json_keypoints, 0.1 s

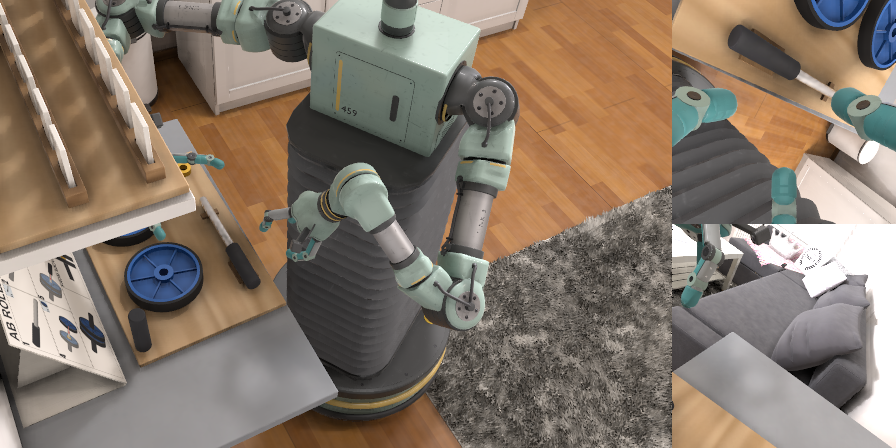R 452 -233 1019, 21 97 -8, 98 -21 -2, 142, tips 0 -100 134, 86 50 135, -86 50 135. L 365 -64 936, 5 -58 -81, 53 -67 51, 65, tips 0 41 147, 35 -21 147, -35 -20 147. Base. Camera 1140 375 2026, -59 -25 -76, -48 87 8
{"right": {"points": [427.0, -350.3, 1028.4, 372.9, -216.2, 1020.8, 531.3, -250.5, 1017.6], "thumb": [0.0, -100.4, 134.3], "index": [85.9, 49.9, 135.1], "middle": [-86.0, 49.9, 135.1]}, "left": {"points": [359.8, 6.4, 1033.0, 388.2, -92.3, 957.8, 342.7, -35.0, 913.8], "thumb": [0.0, 41.0, 146.8], "index": [34.9, -20.6, 146.6], "middle": [-35.2, -20.2, 146.6]}, "base": [0.0, 0.0, 0.000]}

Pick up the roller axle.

{"right": {"points": [427.1, -350.3, 1028.6, 373.1, -216.2, 1020.9, 531.5, -250.5, 1017.9], "thumb": [0.0, -100.3, 134.3], "index": [86.2, 50.2, 134.9], "middle": [-86.2, 50.2, 134.8]}, "left": {"points": [357.4, -33.3, 1013.8, 387.7, -119.8, 925.3, 331.7, -64.0, 892.9], "thumb": [0.0, 40.5, 147.0], "index": [35.2, -20.8, 146.7], "middle": [-35.5, -20.3, 146.7]}, "base": [0.1, 0.1, 0.000]}
